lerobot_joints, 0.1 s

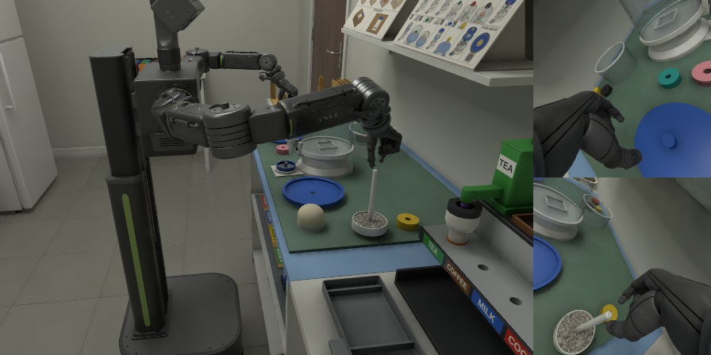R joints 113 69 -105 84 113 -64 -27, 556 -374 209, 0 0 -100, 79 62 0, 16, tips 13 19 105, 13 60 105, 5 37 63, -8 34 56, -18 33 50. L joints 125 86 -125 107 101 -53 -15, 478 384 132, 0 1 -100, -85 53 0, 30, tips 13 -10 104, 13 -69 105, 5 -36 62, -9 -34 55, -18 -33 50. Torso joints 639. Base. Camera 173 -1239 603, 12 89 -43, 99 -13 -1
{"right_j1.pos": 112.8, "right_j2.pos": 69.0, "right_j3.pos": -104.5, "right_j4.pos": 83.8, "right_j5.pos": 112.9, "right_j6.pos": -63.8, "right_j7.pos": -26.5, "right_grip.pos": 20, "right_thumb_x.pos": 12.6, "right_thumb_y.pos": 19.1, "right_thumb_z.pos": 104.5, "right_index_x.pos": 12.9, "right_index_y.pos": 59.7, "right_index_z.pos": 105.0, "right_middle_x.pos": 5.3, "right_middle_y.pos": 36.5, "right_middle_z.pos": 62.5, "right_ring_x.pos": -8.5, "right_ring_y.pos": 33.7, "right_ring_z.pos": 55.9, "right_little_x.pos": -18.2, "right_little_y.pos": 33.0, "right_little_z.pos": 50.5, "left_j1.pos": 125.1, "left_j2.pos": 86.4, "left_j3.pos": -124.7, "left_j4.pos": 106.6, "left_j5.pos": 100.7, "left_j6.pos": -53.4, "left_j7.pos": -15.2, "left_grip.pos": 37, "left_thumb_x.pos": 13.1, "left_thumb_y.pos": -10.0, "left_thumb_z.pos": 104.3, "left_index_x.pos": 12.6, "left_index_y.pos": -68.8, "left_index_z.pos": 105.3, "left_middle_x.pos": 4.7, "left_middle_y.pos": -36.2, "left_middle_z.pos": 61.8, "left_ring_x.pos": -8.7, "left_ring_y.pos": -34.3, "left_ring_z.pos": 55.0, "left_little_x.pos": -18.2, "left_little_y.pos": -33.1, "left_little_z.pos": 50.0, "t1.pos": 638.7, "forward.pos": 0.0, "left.pos": 0.0, "turn_left.pos": 0.0}

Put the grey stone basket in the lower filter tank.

{"right_j1.pos": 113.1, "right_j2.pos": 70.7, "right_j3.pos": -106.1, "right_j4.pos": 88.1, "right_j5.pos": 106.8, "right_j6.pos": -60.1, "right_j7.pos": -15.9, "right_grip.pos": 21, "right_thumb_x.pos": 12.4, "right_thumb_y.pos": 18.8, "right_thumb_z.pos": 104.5, "right_index_x.pos": 12.8, "right_index_y.pos": 60.0, "right_index_z.pos": 105.0, "right_middle_x.pos": 5.2, "right_middle_y.pos": 36.6, "right_middle_z.pos": 62.0, "right_ring_x.pos": -8.5, "right_ring_y.pos": 33.8, "right_ring_z.pos": 55.9, "right_little_x.pos": -17.9, "right_little_y.pos": 33.1, "right_little_z.pos": 50.0, "left_j1.pos": 125.1, "left_j2.pos": 86.4, "left_j3.pos": -124.7, "left_j4.pos": 106.7, "left_j5.pos": 100.7, "left_j6.pos": -53.4, "left_j7.pos": -15.2, "left_grip.pos": 37, "left_thumb_x.pos": 13.1, "left_thumb_y.pos": -10.1, "left_thumb_z.pos": 104.3, "left_index_x.pos": 12.5, "left_index_y.pos": -68.9, "left_index_z.pos": 105.3, "left_middle_x.pos": 4.7, "left_middle_y.pos": -36.2, "left_middle_z.pos": 61.9, "left_ring_x.pos": -8.7, "left_ring_y.pos": -34.3, "left_ring_z.pos": 55.2, "left_little_x.pos": -18.0, "left_little_y.pos": -33.1, "left_little_z.pos": 50.1, "t1.pos": 638.7, "forward.pos": -0.1, "left.pos": 0.0, "turn_left.pos": 0.0}
